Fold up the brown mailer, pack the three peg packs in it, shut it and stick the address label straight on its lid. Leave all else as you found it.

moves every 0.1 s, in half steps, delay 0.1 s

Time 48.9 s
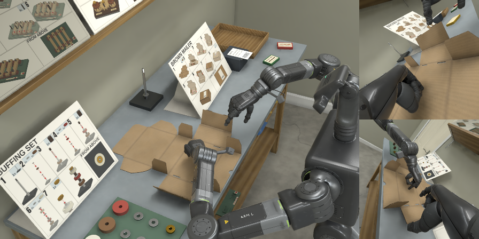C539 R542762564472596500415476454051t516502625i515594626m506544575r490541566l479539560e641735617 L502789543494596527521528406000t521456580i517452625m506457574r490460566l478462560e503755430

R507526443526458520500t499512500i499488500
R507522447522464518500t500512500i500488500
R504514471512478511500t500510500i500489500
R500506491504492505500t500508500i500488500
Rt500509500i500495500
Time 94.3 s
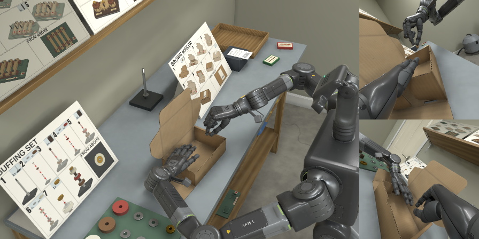C539 R515762550451587490415450483000t515538624i516557626m506544575r490540566l479539560e617742613 L491791526531589534469544415029t556396574i527356596m504347602r483356597l460377586e506762425

Lt500500501
hold
hold
Lt501501500
Lt501500500
R501500498501500498500 Lt501500500
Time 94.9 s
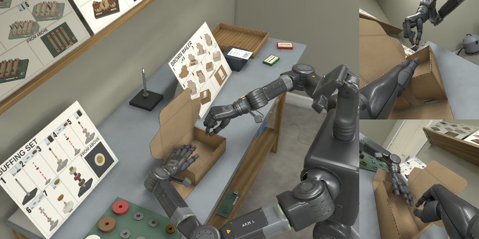C539 R514762550451587490415450483000t515538624i516557626m506544575r490540566l479539560e617743613 L491791526531589534469544415029t555396574i527356596m504347602r483356597l460377586e506762426

R492514489503504486500
R482532479505510469500
R481546476506514458500
R486552484506514458500 Lt501501500
R493556492506510467500
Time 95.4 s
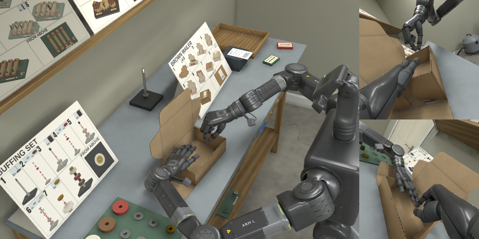C539 R512768547468595495406468487000t515538624i516557626m506544575r490540566l479539560e606740609 L491791526531589534469544415029t556396574i527356596m504347602r483356597l460377586e506762426

R495558497503506477500 Lt501500500
R498558499502504488500 Lt500499500
R500560500
R501554498 Lt499500500
R501546498 L504504500
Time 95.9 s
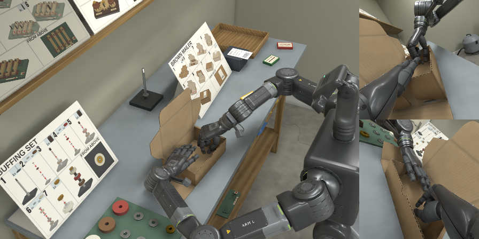C539 R511784546486599499401486492000t515538624i516557626m506544575r490540566l479539560e599743605 L491791526531589534469544415029t556396574i527356596m504347602r483356597l460377586e506762425

R502526501 L516508504t501501500
L526510507
R499522502 L517484498t501500500
Rt500496502 L501450480t501500500
L486430459t502501500
